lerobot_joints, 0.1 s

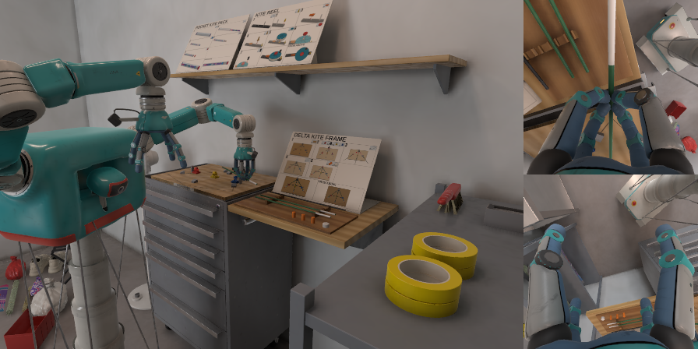R joints 116 55 -77 99 122 -98 -19, 395 -142 269, 0 0 -100, 0 100 0, 126, tips 0 -73 123, 72 0 123, 0 72 123, -72 0 123. L joints 100 80 -96 102 -72 81 -53, 454 364 110, 0 0 -100, -2 -100 0, 3, tips 0 9 121, 8 0 122, 0 -8 121, -9 0 121. Torso joints 480. Base. Camera 860 -845 431, -26 94 -24, 96 27 0
{"right_j1.pos": 116.2, "right_j2.pos": 55.4, "right_j3.pos": -77.0, "right_j4.pos": 98.8, "right_j5.pos": 122.5, "right_j6.pos": -97.8, "right_j7.pos": -19.4, "right_grip.pos": 100, "right_thumb_x.pos": 0.0, "right_thumb_y.pos": -72.6, "right_thumb_z.pos": 123.2, "right_index_x.pos": 72.4, "right_index_y.pos": 0.0, "right_index_z.pos": 123.3, "right_middle_x.pos": 0.0, "right_middle_y.pos": 72.4, "right_middle_z.pos": 123.3, "right_ring_x.pos": -72.4, "right_ring_y.pos": 0.0, "right_ring_z.pos": 123.3, "left_j1.pos": 100.4, "left_j2.pos": 79.7, "left_j3.pos": -96.2, "left_j4.pos": 101.6, "left_j5.pos": -71.7, "left_j6.pos": 80.7, "left_j7.pos": -53.0, "left_grip.pos": 3, "left_thumb_x.pos": 0.0, "left_thumb_y.pos": 8.9, "left_thumb_z.pos": 120.7, "left_index_x.pos": 7.7, "left_index_y.pos": 0.0, "left_index_z.pos": 122.0, "left_middle_x.pos": 0.0, "left_middle_y.pos": -7.9, "left_middle_z.pos": 121.2, "left_ring_x.pos": -8.9, "left_ring_y.pos": 0.0, "left_ring_z.pos": 121.4, "t1.pos": 480.4, "forward.pos": 0.0, "left.pos": 0.0, "turn_left.pos": 0.0}

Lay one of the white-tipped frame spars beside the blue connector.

{"right_j1.pos": 116.2, "right_j2.pos": 55.4, "right_j3.pos": -77.0, "right_j4.pos": 98.8, "right_j5.pos": 122.5, "right_j6.pos": -97.8, "right_j7.pos": -19.4, "right_grip.pos": 100, "right_thumb_x.pos": 0.0, "right_thumb_y.pos": -72.5, "right_thumb_z.pos": 123.2, "right_index_x.pos": 72.3, "right_index_y.pos": 0.0, "right_index_z.pos": 123.3, "right_middle_x.pos": 0.0, "right_middle_y.pos": 72.3, "right_middle_z.pos": 123.3, "right_ring_x.pos": -72.3, "right_ring_y.pos": 0.0, "right_ring_z.pos": 123.3, "left_j1.pos": 100.6, "left_j2.pos": 82.1, "left_j3.pos": -94.3, "left_j4.pos": 109.3, "left_j5.pos": -72.2, "left_j6.pos": 81.0, "left_j7.pos": -60.9, "left_grip.pos": 0, "left_thumb_x.pos": 0.0, "left_thumb_y.pos": -18.1, "left_thumb_z.pos": 97.7, "left_index_x.pos": -31.3, "left_index_y.pos": 1.0, "left_index_z.pos": 79.9, "left_middle_x.pos": 0.0, "left_middle_y.pos": 29.1, "left_middle_z.pos": 81.8, "left_ring_x.pos": 29.1, "left_ring_y.pos": 1.0, "left_ring_z.pos": 82.4, "t1.pos": 480.4, "forward.pos": 0.0, "left.pos": 0.0, "turn_left.pos": 0.0}
